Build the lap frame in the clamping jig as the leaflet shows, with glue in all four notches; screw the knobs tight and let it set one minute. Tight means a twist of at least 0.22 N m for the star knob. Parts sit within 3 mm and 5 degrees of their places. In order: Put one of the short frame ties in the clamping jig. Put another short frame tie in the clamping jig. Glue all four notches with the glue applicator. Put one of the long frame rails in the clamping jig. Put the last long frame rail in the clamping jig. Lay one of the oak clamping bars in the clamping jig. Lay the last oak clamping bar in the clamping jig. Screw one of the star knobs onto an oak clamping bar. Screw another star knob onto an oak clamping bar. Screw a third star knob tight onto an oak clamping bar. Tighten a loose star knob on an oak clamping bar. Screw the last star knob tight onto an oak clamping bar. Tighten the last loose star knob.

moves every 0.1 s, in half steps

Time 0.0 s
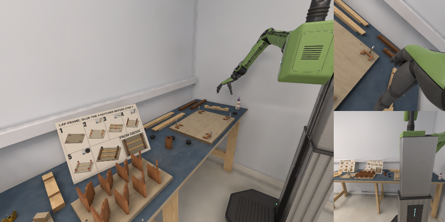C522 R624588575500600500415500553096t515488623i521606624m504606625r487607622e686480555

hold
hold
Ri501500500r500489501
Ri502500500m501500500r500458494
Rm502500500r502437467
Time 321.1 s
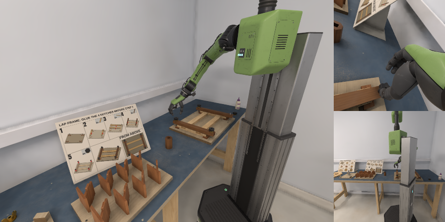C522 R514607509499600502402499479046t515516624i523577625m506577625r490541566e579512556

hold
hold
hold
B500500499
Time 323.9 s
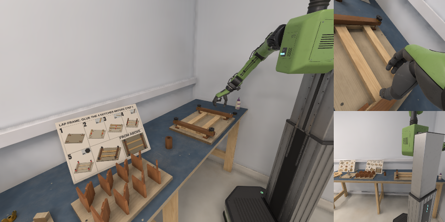C522 R607605538501600501401500515046t515516624i523577625m506577625r490541566e681510560

R496500500 B461500500
B473500500
B486500500
B496500503
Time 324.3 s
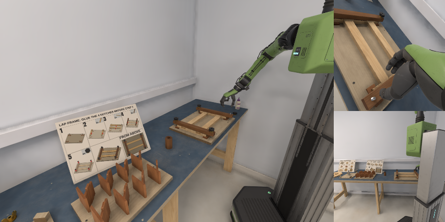C522 R619605537501600501401501515046t515516624i523577625m506577625r490541566e693510560

B501500512
B501500525
B500500537
R501498498 B500500548
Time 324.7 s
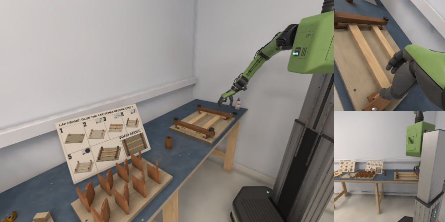C522 R612605533501600501400501509046t515516624i523577625m506577625r490541566e685510560

B500500557
B500500565
B500500572
B500500576
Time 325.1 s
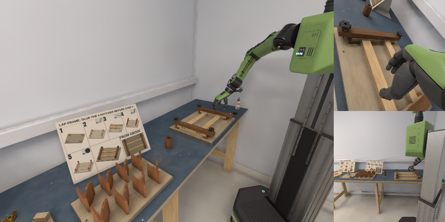C522 R596605518501600501400501490046t515516624i523577625m506577625r490541566e663510558

R500498497 B500500579
B500500580
B500500578
B500500574
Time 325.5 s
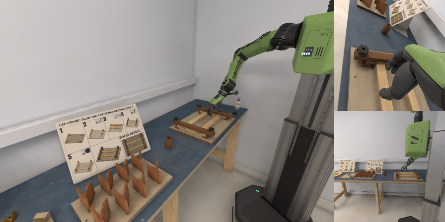C522 R580605494500600501405501468046t515516624i523577625m506577625r490541566e635510549

B500500569
B500500563
B500500554
R501500502 B500500544
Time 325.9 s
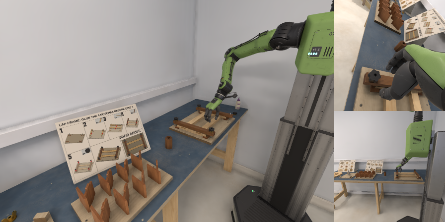C522 R571605473500600501413501451046t515516624i523577625m506577625r490541566e615509538

B500500533
B500500521
hold
R501500502
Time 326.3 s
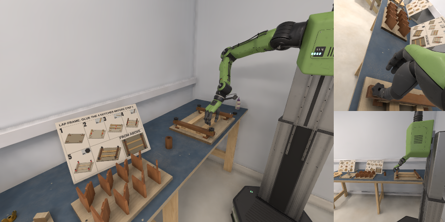C522 R568605466500600501417501445046t515516624i523577625m506577625r490541566e608509532

hold
hold
hold
hold
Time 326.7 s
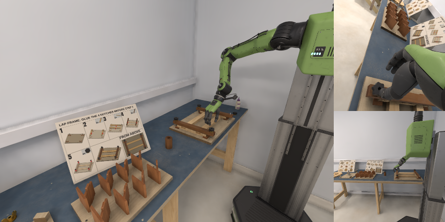C522 R569605466500600501417501445046t515516624i523577625m506577625r490541566e609509533

R504516509498502501500
R509528516498504501500
R508522514498504501500
R504508505
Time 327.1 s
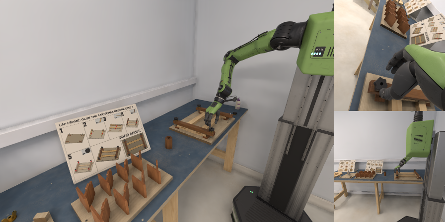C522 R570609468500600500415500447046t515516624i523577625m506577625r490541566e615514534

hold
hold
hold
hold
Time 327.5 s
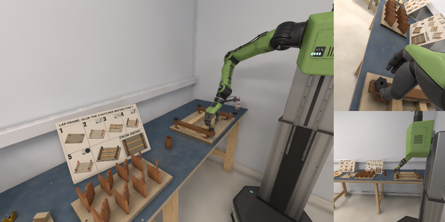C522 R570609468500600500415500447046t515516624i523577625m506577625r490541566e615515534

hold
R500498500
hold
hold
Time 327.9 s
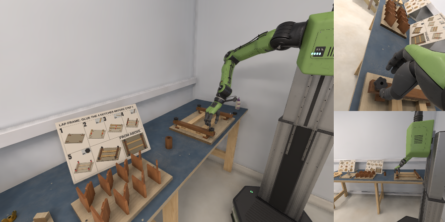C522 R570609468500600500415500447046t515516624i523577625m506577625r490541566e615514534

R500500500
hold
R500504500e498504501
R500518500e498516501
R500534500e500532500
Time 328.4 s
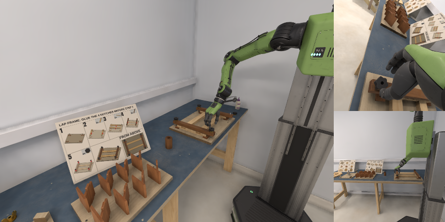C522 R570611468500600500415500447046t515516624i523577625m506577625r490541566e615516534

R500542500e500542500
R499538498e497538499
R499526498e496526500
hold
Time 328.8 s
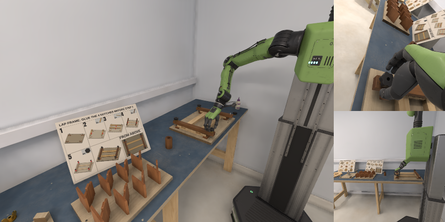C522 R570618468500600500415500447046t515516624i523577625m506577625r490541566e614524534

R502500499
hold
hold
hold
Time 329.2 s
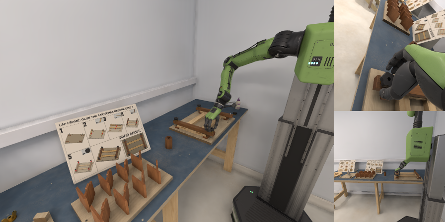C522 R570618468500600500415500447046t515516624i523577625m506577625r490541566e614524534

R519500485498500501500t500501500m500499500
R535500476t500510499i500496500m500495499r500500499
R522498501503502497500t500503500i500497500m500497500r500500501
R496498535507502492500t500508499i500496500m500496499r500500499
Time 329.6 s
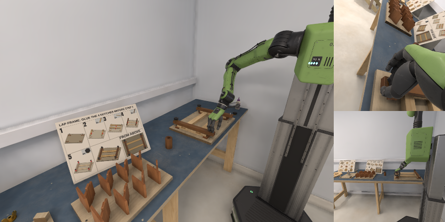C522 R574618466500600500415500447039t515522624i523575625m506578626r490541565e618526534

R469502549509504491500t500498500i501500500m500496499r500500501
R455506546m499491498
R460504529501502502500t500496501i498497500m499492499
R473500499494498507500i498496500m500499500
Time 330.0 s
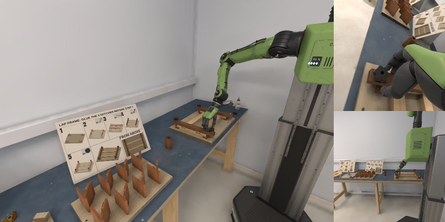C522 R567619474504600504415505448039t515520624i524575625m506573625r490540566e608517533

R492498468490498511500i499499500
R511498451491500513500
R528500450495502509500m500501500
R539498456t504504500
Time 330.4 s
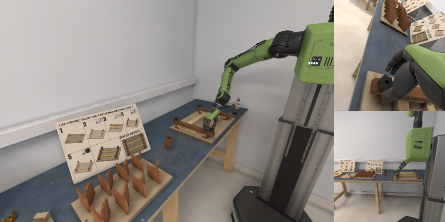C522 R568619466497600498415496448046t510513625i523574625m506574625r490541566e618528533

R539498476499500498500t507508499
R530500504504498494500t502504499
R510500533507498490500t500501500
R490500551510500487500t499499500
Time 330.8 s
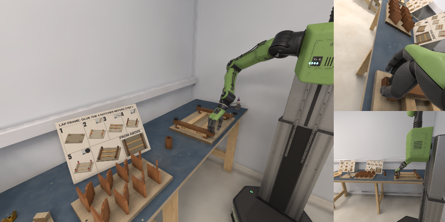C522 R574618464499600500415499447038t516521624i523574625m506574625r490541566e619527534

R469502553509504491500
R459504545506506495500t500499500m498492499
R461504526501502502500m499493499
R472500497493496508500i500496500m500499500
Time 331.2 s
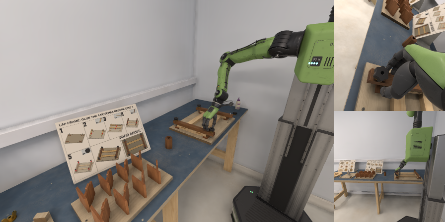C522 R567619474504600504415505448040t515519624i523575625m506573625r490541566e608517533

R491498469490498511500i500499500
R511498451491502513500
R530500449
R541498455497502503500t505504500
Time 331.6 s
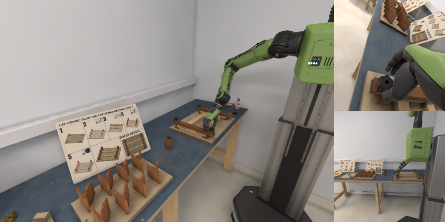C522 R568619466497600498415496448046t509513624i523574625m506574625r490541566e618528533

R539498476499500498500t508508500
R530500504504496494500t502504500
R510500533507496490500t500501500
R490500551510500487500t499499500
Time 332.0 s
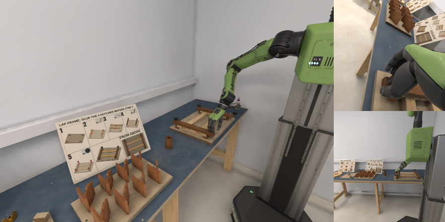C522 R574618464499600499415499447038t516520624i523574625m506574625r490541566e619527534

R469502553509504491500
R462504543507502497500
R481504511499484503500m499493499
R504500474491460509500i499495500m500499500
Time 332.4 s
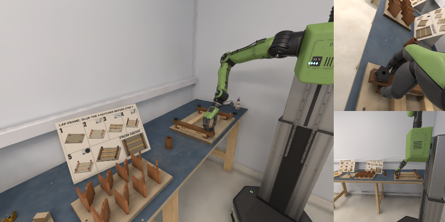C522 R569619473504600504416505446041t515519624i524577626m506575625r490541566e609518533

R511498471489452509500
R507498486494454507500
R501500497497472503500i501500500
R498500501i500501500
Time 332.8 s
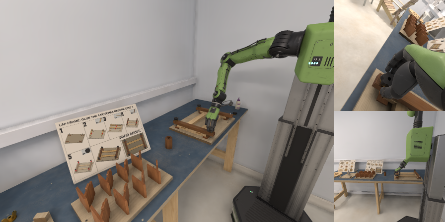C522 R570619468498600498438497421039t515519624i524573626m507574625r490541566e609518533

hold
R500498500500500500500i500501500
R502498499
Rt500504500i500495500m500496500
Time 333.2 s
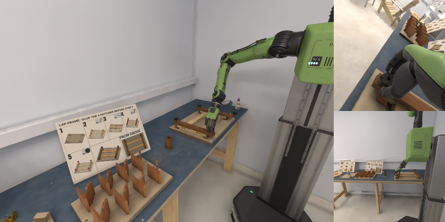C522 R570619468498600498439497421040t515519624i524574626m507574625r490541566e608517533

R500500500i500494500m500495500
Rt500504500i500494500m500495500
Rt500499500i500494500m500495500
Rt500506499i500495499m500497499r500500499
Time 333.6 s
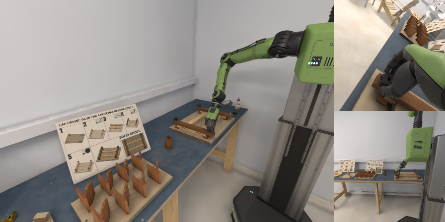C522 R570619468498600498439497421033t515521624i524569626m507569626r490541566e608517533

Rt502523494i498488496m499490496r500500497
Rt504537486i497482493m499484492
Rt504540483i497480492m499482492r500500497
Rt504540483i497478492m499481492r500500497
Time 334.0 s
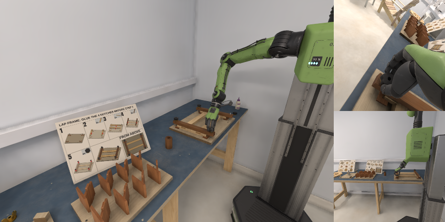C522 R570619468498600498439497421028t516525624i523568625m506568625r490541563e608517533

R500500500500506500500t503539484r500500497
R499500498500514500500r500500497
R497500499501522497500r500500497
R498500501501528497500
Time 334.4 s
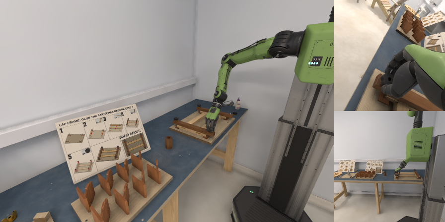C522 R570619468499600499430498428028t514525624i523567625m505568625r490541559e610519533

R498500501501530497500r500501498
R498500501502530499500
R498500501502528499500
R499500503502526499500t506539483i498479493r500501499
